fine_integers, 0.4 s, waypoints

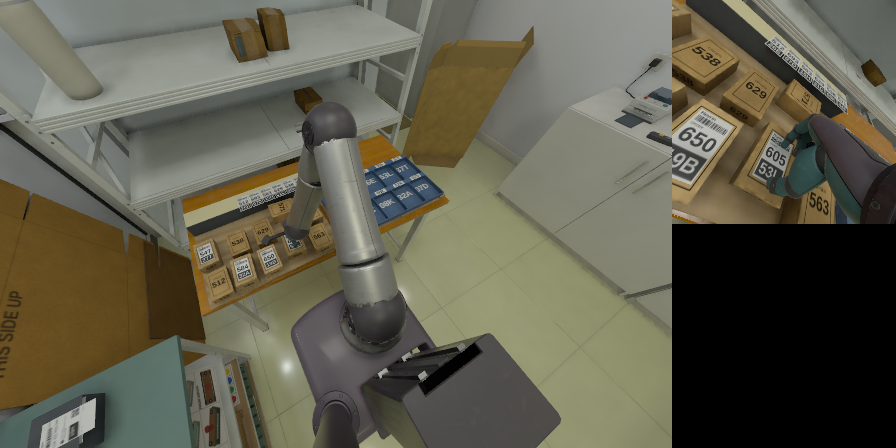R 497 57 825, -4 0 -100, 100 -4 -4, 33, tips 15 9 125, 15 72 126, 6 43 74, -10 40 66, -21 39 60. Base. Camera 4 120 1619, 49 -27 -83, -47 -88 0
49691,5746,82537,-22429,-21564,474,3330,1497,938,12454,1491,7190,12559,649,4346,7403,-970,3989,6580,-2125,3904,5961,0,0,0

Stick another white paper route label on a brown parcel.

50738,5736,81534,-22623,-21811,-71,1078,1605,3071,12159,1738,5427,12093,650,4345,7202,-970,3989,6380,-2125,3904,5761,-2,1,1
